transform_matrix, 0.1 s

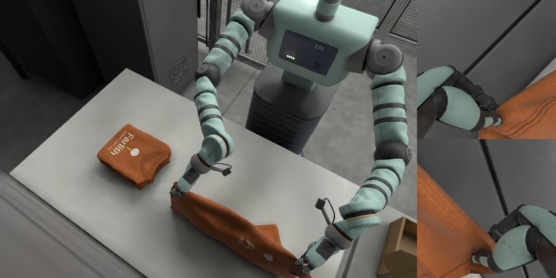R 712 -135 198, 22 -41 -88, 97 -1 25, 0, tips 13 31 104, 18 40 105, 4 40 105. L 712 264 225, 25 -16 -96, -95 15 -27, 0, tips 12 -30 105, 18 -41 105, 2 -43 107. Base. Camera 948 108 1028, -46 -27 -85, -52 85 2
right matrix: 0.108 0.969 0.224 0.712 0.912 -0.007 -0.410 -0.135 -0.395 0.248 -0.884 0.198; gripper: 0.000; thumb: 0.013 0.031 0.104; index: 0.018 0.040 0.105; middle: 0.004 0.040 0.105
left matrix: -0.187 -0.951 0.247 0.712 -0.976 0.152 -0.156 0.264 0.111 -0.270 -0.956 0.225; gripper: 0.000; thumb: 0.012 -0.030 0.105; index: 0.018 -0.041 0.105; middle: 0.002 -0.043 0.107
base: 0.000 0.000 0.000

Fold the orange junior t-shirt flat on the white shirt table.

right matrix: 0.090 0.977 0.195 0.723 0.912 -0.002 -0.409 -0.133 -0.399 0.215 -0.891 0.187; gripper: 0.001; thumb: 0.019 0.069 0.081; index: 0.013 0.014 0.088; middle: 0.005 0.027 0.097
left matrix: -0.179 -0.959 0.219 0.723 -0.978 0.148 -0.149 0.264 0.111 -0.241 -0.964 0.213; thumb: 0.018 -0.072 0.080; index: 0.014 -0.015 0.089; middle: 0.005 -0.027 0.096
